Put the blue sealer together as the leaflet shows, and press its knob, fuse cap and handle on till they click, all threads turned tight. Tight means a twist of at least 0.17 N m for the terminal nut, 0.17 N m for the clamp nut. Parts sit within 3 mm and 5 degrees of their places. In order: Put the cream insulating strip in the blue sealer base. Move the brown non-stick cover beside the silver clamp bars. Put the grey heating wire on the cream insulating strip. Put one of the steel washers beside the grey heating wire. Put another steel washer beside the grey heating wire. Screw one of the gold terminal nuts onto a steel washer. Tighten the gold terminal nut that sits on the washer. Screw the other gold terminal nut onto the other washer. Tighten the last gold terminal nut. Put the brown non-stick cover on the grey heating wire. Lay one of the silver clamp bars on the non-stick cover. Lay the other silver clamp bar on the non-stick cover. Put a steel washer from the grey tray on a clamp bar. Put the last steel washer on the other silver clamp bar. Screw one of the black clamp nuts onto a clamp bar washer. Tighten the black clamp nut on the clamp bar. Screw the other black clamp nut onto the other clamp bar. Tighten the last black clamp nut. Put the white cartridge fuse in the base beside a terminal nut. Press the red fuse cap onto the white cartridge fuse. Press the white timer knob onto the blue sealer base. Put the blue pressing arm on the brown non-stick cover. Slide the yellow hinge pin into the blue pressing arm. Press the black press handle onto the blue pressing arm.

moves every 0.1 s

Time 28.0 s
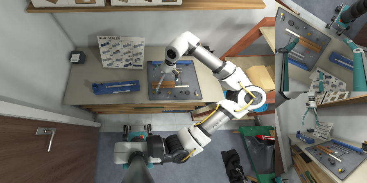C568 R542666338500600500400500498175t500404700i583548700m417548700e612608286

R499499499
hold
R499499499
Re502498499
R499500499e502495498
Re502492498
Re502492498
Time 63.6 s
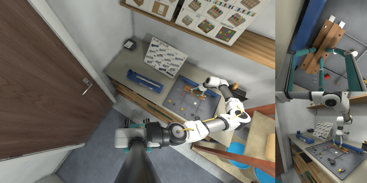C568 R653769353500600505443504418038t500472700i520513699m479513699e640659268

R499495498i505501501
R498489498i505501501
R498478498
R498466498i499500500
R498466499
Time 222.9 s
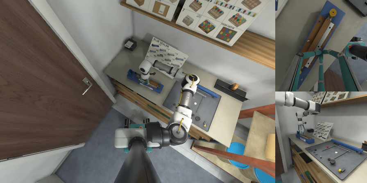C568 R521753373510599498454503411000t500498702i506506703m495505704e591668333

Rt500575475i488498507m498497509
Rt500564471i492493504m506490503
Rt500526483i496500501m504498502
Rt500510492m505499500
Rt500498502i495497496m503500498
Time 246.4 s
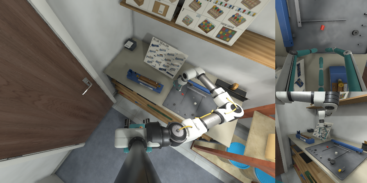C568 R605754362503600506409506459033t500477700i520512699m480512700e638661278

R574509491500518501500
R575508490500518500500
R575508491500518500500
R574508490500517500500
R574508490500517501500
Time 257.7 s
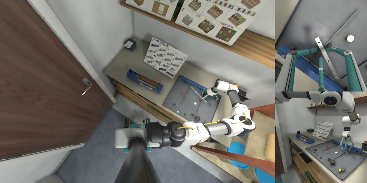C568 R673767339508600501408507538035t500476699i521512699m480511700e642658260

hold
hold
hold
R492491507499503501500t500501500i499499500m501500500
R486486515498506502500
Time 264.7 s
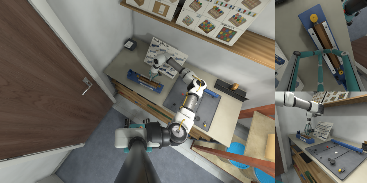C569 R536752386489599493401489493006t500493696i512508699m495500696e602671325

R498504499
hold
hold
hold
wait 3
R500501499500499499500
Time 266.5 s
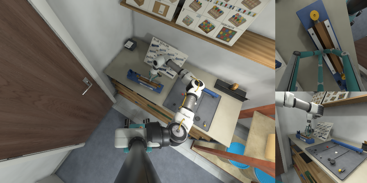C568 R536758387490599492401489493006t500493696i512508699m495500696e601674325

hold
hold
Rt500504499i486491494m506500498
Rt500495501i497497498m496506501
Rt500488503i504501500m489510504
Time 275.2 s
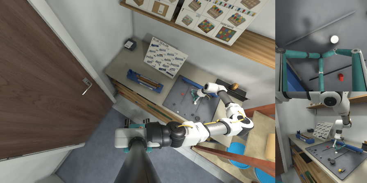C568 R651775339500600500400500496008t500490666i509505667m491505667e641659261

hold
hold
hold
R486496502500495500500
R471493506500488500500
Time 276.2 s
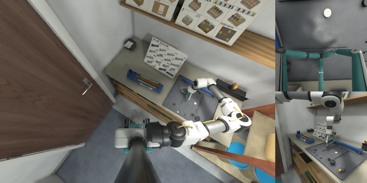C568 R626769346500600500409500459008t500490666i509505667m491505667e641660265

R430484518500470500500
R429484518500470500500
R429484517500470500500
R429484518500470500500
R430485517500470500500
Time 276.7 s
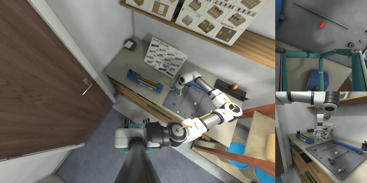C568 R593762355500600500439500421007t500490666i509505667m491505667e637663279

R430485518500470500500
R430485518500469500500t500505498i493496496m507496496
R429486517500469500500i493496497m507496497
R434488516500472500500t500498504i500500503m500500503e473505544
R456491511500481500500t500501503i497499502m502499502
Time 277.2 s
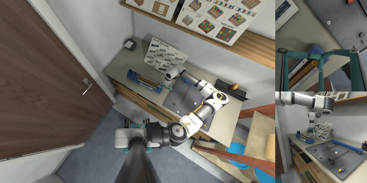C568 R564757363500600500479500402000t500493667i505502668m495502667e627668299

R479495505t500503502
R495498500t500502500i499500499m501500500
Rt500503498i495498497m505498498
Ri495497497
R499493499m505497497
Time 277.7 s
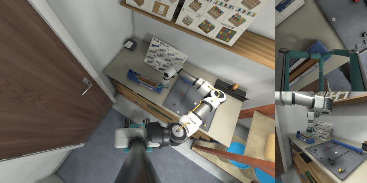C568 R562756363500600500484500401000t500494668i505503669m496503668e625668303

R499481499
R499476499
R499482499
R499491499
hold
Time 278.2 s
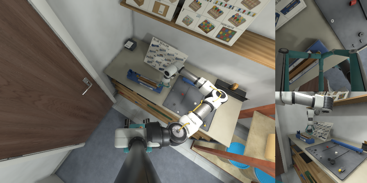C568 R562750363500600500484500401000t500494668i505503668m495503668e626666303

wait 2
Rt500506500i497499501m502499501
Rt500523512i492498515m501499516
Rt500546517i490499533m505496533
Rt500565507i492500535m500497537
Rt500572484i492495520m506491523
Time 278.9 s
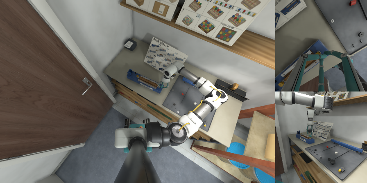C568 R562750363500600500484500401023t500536689i504509705m493504704e625666303

Rt500540486i493497507m507495508
Rt500516492m508496501
Rt500502499i497499499m504498498
Rt500489507i498497490m506499491
Rt500458521i504496468m501502470
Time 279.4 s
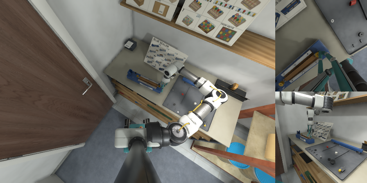C568 R562750364500600500484500401044t500574677i499508710m499497710e625666303

Rt500436523i512500445m494507447
Rt500446514i512501450m488511447
Ri510501471m486512472
Rt500477507i502502489m495509487
Rt500489502i504501494m495504495
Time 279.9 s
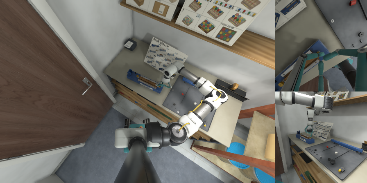C568 R562750363500600500484500401009t500507699i512507651m489506651e625666303

Ri502501495
R503498499500498500500m499502496
R512496500500494500500
R526500501500488500500i500500499
R542510502500481500500
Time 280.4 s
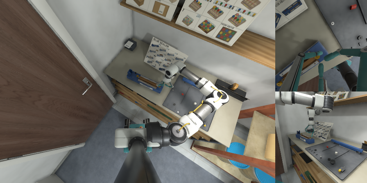C568 R566750364500600500490500400008t500500700i514508646m486507646e627665301

R555520502500476500500
R561526503500473500500
R561527503501474500500
R555525502501476499500
R545522501501480499500
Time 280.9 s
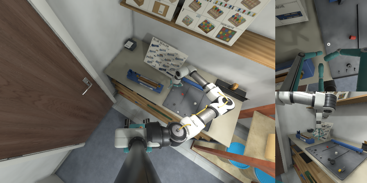C568 R590760365499600500526500404008t500500700i514508646m486508646e633666290

R529519501500486499500
R515516500
R505511500500497500500
R500506499
R499502499
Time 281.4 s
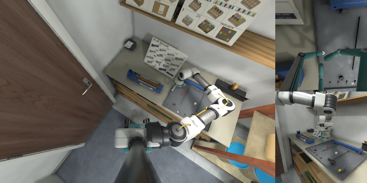C568 R598767366500600499538500408008t500500700i514508646m486508646e633668288

hold
R499499499
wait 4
R499507500
R498514500e498503503
R498516499e498503503
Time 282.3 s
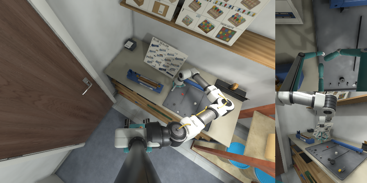C568 R598770366500600499538500408008t500500700i514508646m486508646e633668289

R498512498
R499506495
R499502492
R499501489
R500502488
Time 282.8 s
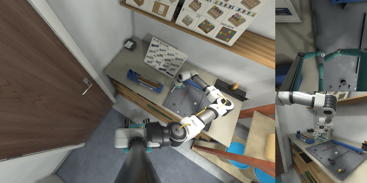C568 R598772365500600500538500408009t500499700i514508646m486508646e633668289

R501502487
R502502488t500502499
R502502489t500504499
R501500491
R500493495t500504499
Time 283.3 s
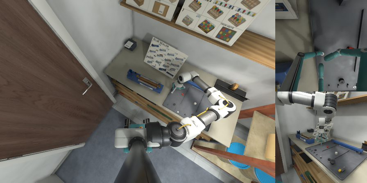C568 R599772361500600500538500408009t500499700i514508646m486508646e634668286

R499485498
R498478501t500501500
R498477501t500499500
R499482499t500498500
R499489499
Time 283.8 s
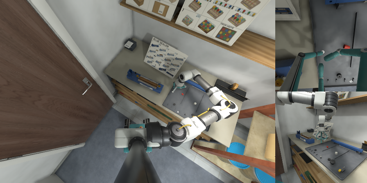C568 R598766361500600500538500408009t500501699i514508646m486508646e635666285

R499494499
hold
hold
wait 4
Rt500495502i502501505m498501505
Rt500472507i513507528m487508528
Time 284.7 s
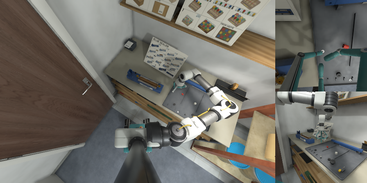C568 R598765361500600500538500408009t500499700i514508647m486508647e635665285

Rt500438508i539522549m461523549
Rt500431502i555532544m445532544
Rt500437493i546527523m454527523
Rt500464492m477513505
Ri513507499m487507499
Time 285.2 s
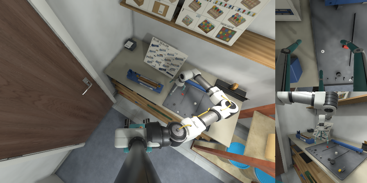C568 R598765361500600500538500408166t500407701i576544701m424544701e635665285

hold
Rm495503499
R499499499500501499500t500506500i494497500m506497500
R499499498500503499500t500511500i489494500m511494500
R499500498501504500500t500511500i490494500m510494500
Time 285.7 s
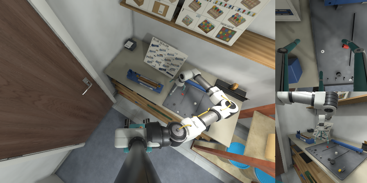C568 R598765361500600500537499407164t500410700i576544700m424544700e635665285

R499501498501505500500t500510500i490494500m509495500
R499501498500505500500t500511500i490494500m510494500
R499501498500506500500t500510500i490494500m510494500
R499501498500506500500t500510500i490494500m510494500
R499501497500506500500t500510500i490494500m510494500
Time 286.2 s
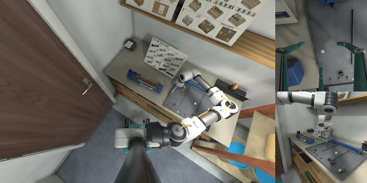C568 R598766361500600500529500404128t500428700i560534700m440535700e635666284

R499501497500505500500t500510500i490494500m510494500
R499501498500505500500t500510500i490494500m510494500
R499501498500505500500t500510500i490494500m510494500
R499501498500506500500t500510500i490494500m510494500
R499501498500506499500t500511499i490494499m510494500
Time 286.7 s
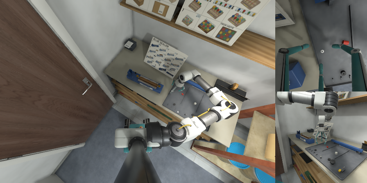C568 R598767360500600500522500402091t500445700i544525700m456525700e635666284

R499501498500506499500t500511499i489494489m511494490
R499501498500505500500t500512494i489494480m511494481
R499501498500505500500t500512483i490494471m510495470
R499501498500506500500t500512472i491495479m509495478
R499501498501506500500t500511475i492496489m508495488
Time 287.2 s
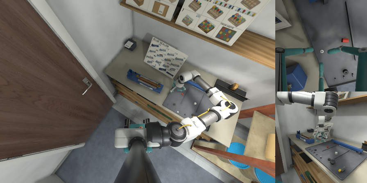C568 R598768360500600500514500401052t500463687i526515673m474515673e635666284

R499501498501506500500t500511487i492496498m508495498
R499501497500505500500t500511497i496497500m505497500
R499502497500505500500t500511500i496497500m504498500
R499502498500505499500t500506500i496498500m504498500
R499503498500505499500t500501499i497499499m503499499
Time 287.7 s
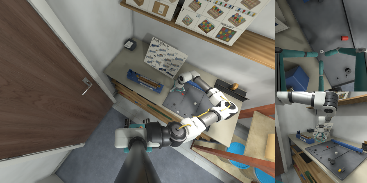C568 R598769359500600500505500400024t500483668i516509667m484509668e635667284

R499503498500505500500t500504497i494497497m506496497
R499504498500505500500t500501500i499499500m501499500
R499505498500504500500
R499505498500503500500i502501502
R499504499500502500500
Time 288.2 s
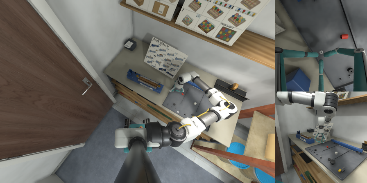C568 R598771359501600500499500400019t500484668i514508667m486508667e635667284

R499504499500502500500
R499504499500502500500
R499504499
R499504499
R499504498
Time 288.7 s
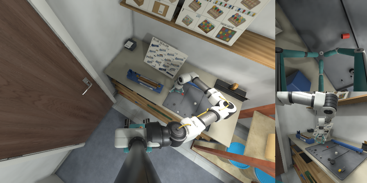C568 R598774359500600500496500400019t500484668i514508667m486508667e635668284

R499504498
R499503499500501499500
R499503499
hold
hold
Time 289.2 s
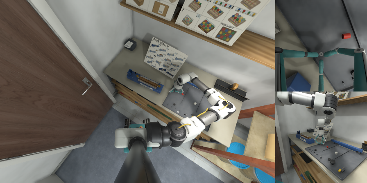C568 R599776359501600499495499400019t500484668i514508668m486508667e634669285

R499499499
hold
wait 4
R499505499501500501500
R499511499
R499513499
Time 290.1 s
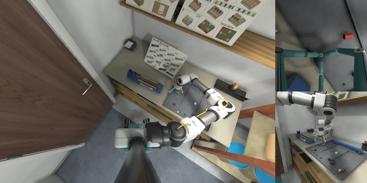C568 R598778359500600500495500400019t500484668i514508668m486508667e634670285

R499511499500500501500
R499507499
R499504498
R499502498
hold
Rt500502501i498499500m502499500
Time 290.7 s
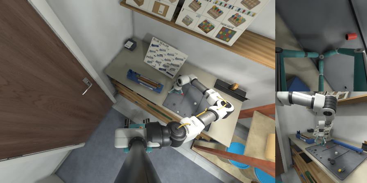C568 R599781359499600500495500400019t500484667i514508667m486508667e634671286

Rt500504501i496498500m504498500
Rm504498500
Rt500504500i496497500m504498500
Rt500504500i496497500m504498500
Rt500504500i496498500m504498500
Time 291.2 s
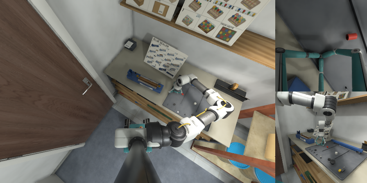C568 R599781359499600500495500400008t500489667i509505668m491505668e634671286

Rt500504501i499500500m501500500
Rt500501500i497499499m502499499
R499502497t500504498i494497496m506496496
Rt500506496i490494494m509494494
R499501497t500507496i490494494m510494494
R499497497
R499492497
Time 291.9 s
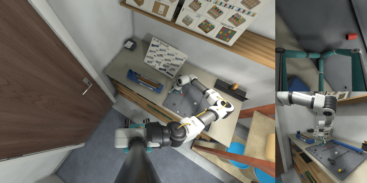C568 R599781359499600500495500400008t500489667i509504668m492505668e634671286

R499483498i490495494
R499475499e504489495
R499479499
hold
R499496499
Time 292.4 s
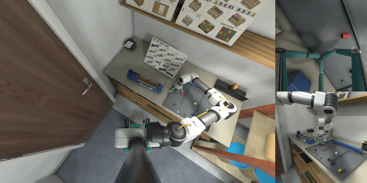C568 R598774359499600500495500400008t500489667i509505668m492505668e635668284

hold
hold
hold
hold
R488492502500498500500
R475486504500495500500
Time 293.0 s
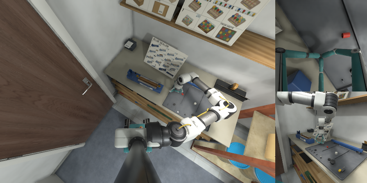C568 R596773359499600500496500400008t500489667i509505668m492505668e634668285

R458477508500492500500
R446472509500491499500
R439469511500490499500
R436469511500489500500
R435473511500488500500e478499537
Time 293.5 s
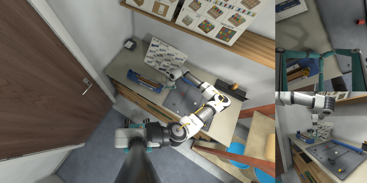C568 R573762364500600500511500401008t500489667i509504668m492505668e629668295

R433477511500488500500
R431484512500488500500
R430490513500488500500
R430497513500488500500
R431501512501488500500
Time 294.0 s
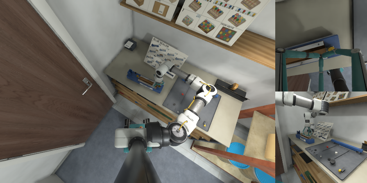C568 R544757370500600500529500404008t500489667i509504668m492505668e615670314

R436504511501489500500
R444505509501490500500
R459507506500493501500
R474509504500495501500
R487509501
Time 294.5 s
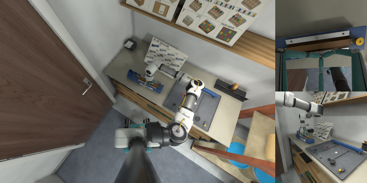C568 R526760373499600500540500408008t500489667i509504668m492505668e601674326

R494507500501499500500
R498503499
hold
hold
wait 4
R499502499
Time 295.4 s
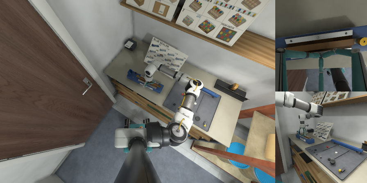C568 R525762373499600501540501408008t500489667i509504668m492505668e600675326

R499504500
R499507500
R499507500
R499507499
R499505499e500500500
